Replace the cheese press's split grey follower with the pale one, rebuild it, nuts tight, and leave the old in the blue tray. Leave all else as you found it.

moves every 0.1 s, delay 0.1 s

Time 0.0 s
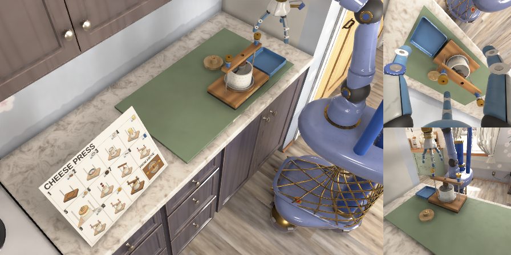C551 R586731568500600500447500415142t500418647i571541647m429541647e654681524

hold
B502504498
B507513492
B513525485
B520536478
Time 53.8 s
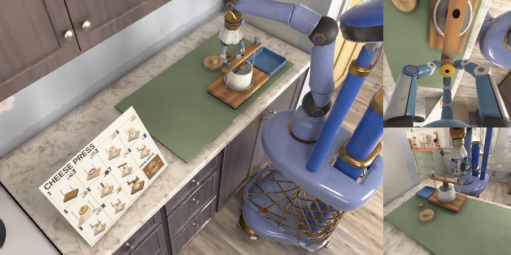C551 R536740535500600500539499408030t500477647i521511647m481511647e607680495

R501500500500561499500t500497500i502501500m497501500
R500500500500561499500
R499500500500561500500i502501500m498501500
R500500500500561500500
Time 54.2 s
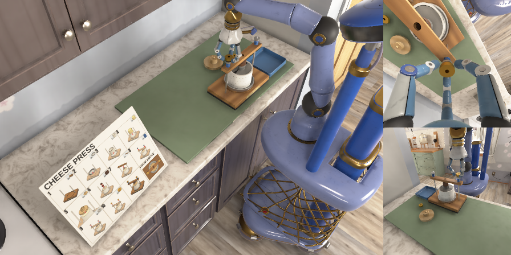C551 R536740535500600500453500412035t500474647i522512647m478512647e607680495

R500500500499561500500t500499500i501501500
R500500500499561500500
R500500500500561499500
R500500500500560499500
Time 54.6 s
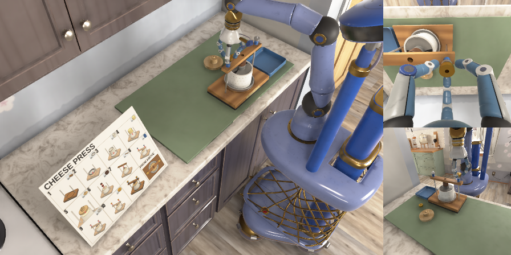C551 R536740535499600500402499482038t500473647i523513647m477513647e608680494

R500500500500560500500
R501499500500560500500e499500496
R500499500499560500500
R499500500499560500500
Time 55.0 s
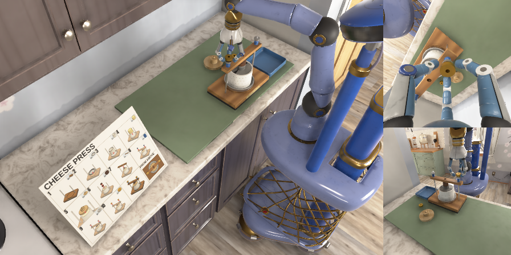C551 R536740535500600500424500565038t500473647i523513647m477513647e607680494

R500500501500561500500
R501500500500561500500
R500500499500560500500
R500500500500560499500
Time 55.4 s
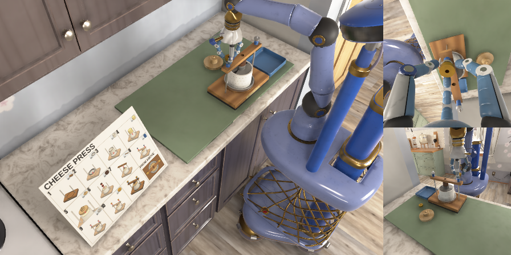C551 R536740535500600500504500600038t500473647i523513647m477513647e607680493

R500500500500560499500
R500500500500560500500
R500499500500561500500t500503500i497498500m503498500
R500499500500561500500t500505500i495497500m505497500
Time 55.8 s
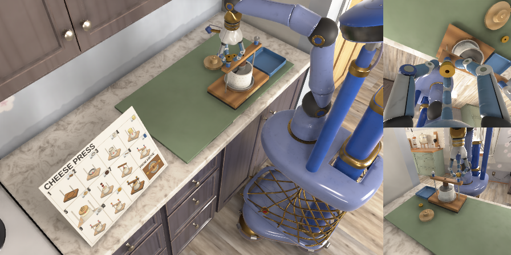C551 R536740535500600500580500560038t500473647i523513647m477513647e606680493

R500500500500557500500t500505500
R501500500500535500500t500505500i495497500m505497500
R500500500500513500500t500501500i498500499m502499499
Rt500506497i491496496m508495496
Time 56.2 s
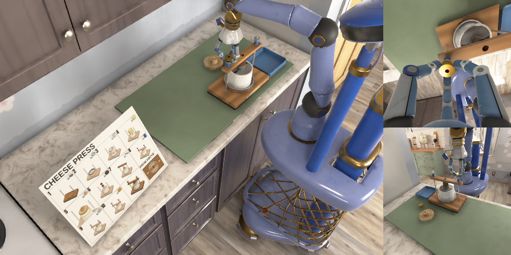C551 R536740535500600500600500498029t500477647i520511647m481512647e606680493

Rt500511495i485493492m514491492
R500500500500495500500t500514493i481490490m518488490
R500499500500475500500
R500499500500453500500
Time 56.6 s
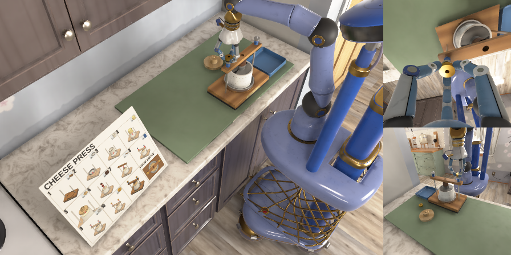C551 R536740535500600500600500505026t500479646i518511646m482511646e606680493

R500499500500441500500
R501499500500439501500
R501499500500439501500
R501499500500440500500
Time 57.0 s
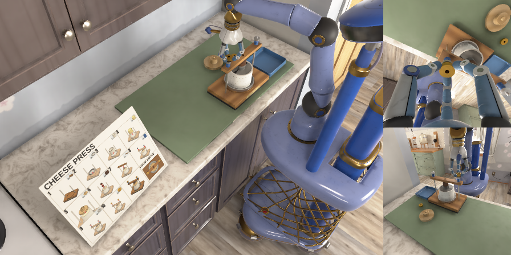C551 R536740535500600500563500578026t500479646i518510646m482510646e607680493

R500499500500439500500
R500499500500440501500
R501499500500440501500
R500499500500439500500
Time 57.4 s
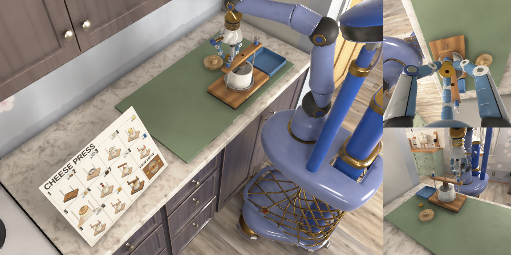C551 R536740535500600500478500598026t500479646i518510646m482510646e607680494

R500499500500439500500
R500499500500440501500
R500499500500439501500
R500499500500439500500
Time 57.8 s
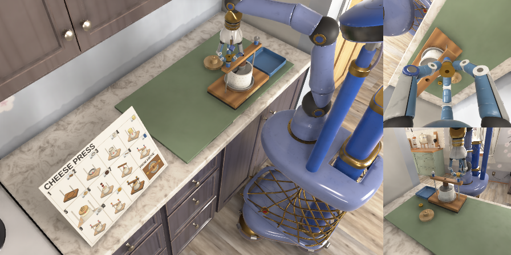C551 R536740535499600500410499544026t500479646i518510646m482510646e607680494

R500499500500440500500
R500499500500440500500
R500499500500440501500e498500497
R500499500500439501500
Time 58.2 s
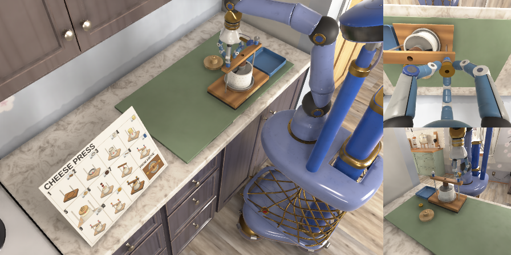C551 R536740535500600499410500457026t500479646i518510646m482510646e607680495

R500499500501439500500
R500499500501440500500
R500499500500440500500
R500499500500439501500t500510496i487492494m513493494
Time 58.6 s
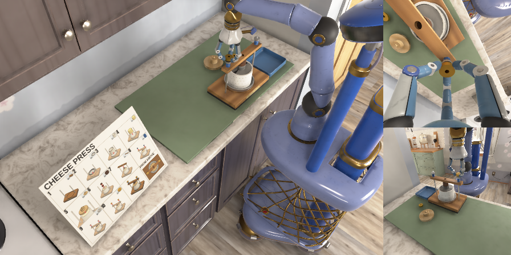C551 R536740535500600500477500403026t500479646i518510646m482510646e607680494

R500499500500439501500t500503499i496497498m505498498
R500499500500448500500t500499500i500501500m499500500
R500499500500490500500t500499500i501501500m499500500
R500499500500534500500t500498500i501501500m499501500
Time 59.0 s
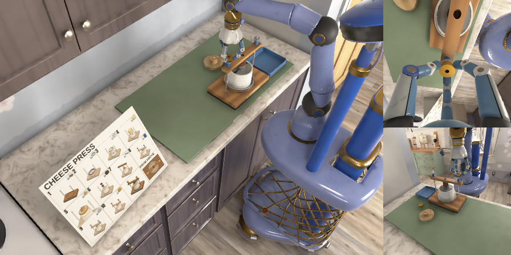C551 R536740535500600500551499414029t500477646i520511647m481511647e607680495

R501499500500556500500t500498500i501501500m498501500
R500500500500561499500t500497500i502501500
R500500500500561499500
R500500500500560500500t500499500i502501500m498501500
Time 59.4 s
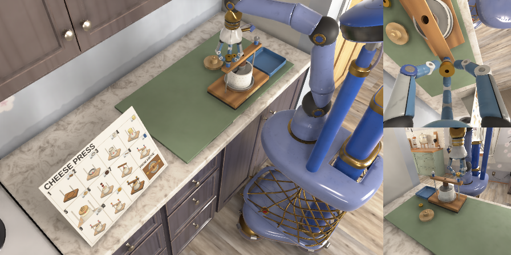C551 R536740535500600500474500404034t500475646i521512647m479512647e607680494

R500500500500560500500
R500500500499560500500t500499500
R500500500499560500500m499501500
R500500500500561499500
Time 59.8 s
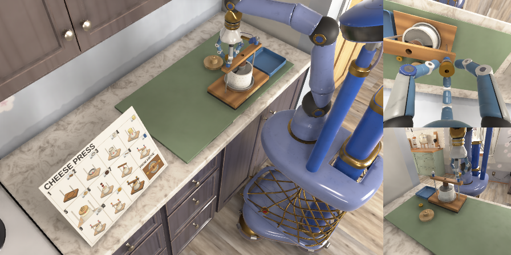C551 R536740535499600500408499460037t500474646i523513647m477513647e607680494

R500500500500561499500
R500500500500560500500
R501499500500560500500
R501499500499560500500
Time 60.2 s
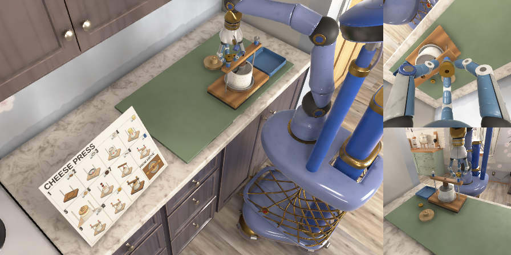C551 R536740535500600501412500547038t500473646i523513647m477514647e607680494

R499500500499561500500
R500500501500560500500e497500496
R500500500500560499500
R500500499500560500500
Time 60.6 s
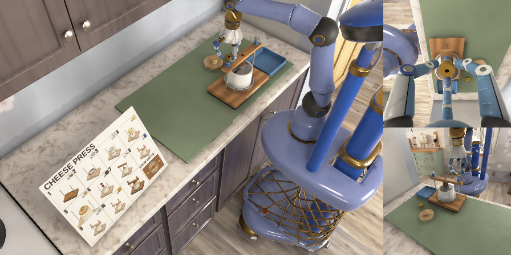C551 R536740535500600500481500598038t500473646i523513647m477514647e607680493

R500500501500561500500
R501500500500560500500
R500500500500560499500
R500500500500561499500t500502500i497499500m503498500
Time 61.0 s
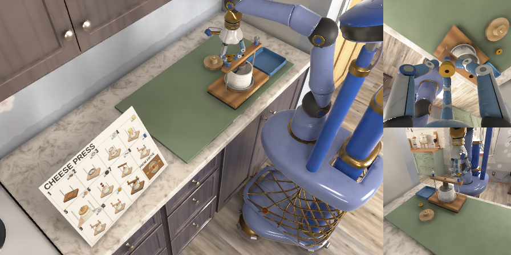C551 R536740535500600500565500576038t500473646i523513647m477514647e606680493

R500500500500561500500t500504500i495497500m505497500
R500500500500556500500t500504500
R500499500500536500500t500504501i495497500m505497500
Rt500504500i499500499m501499499
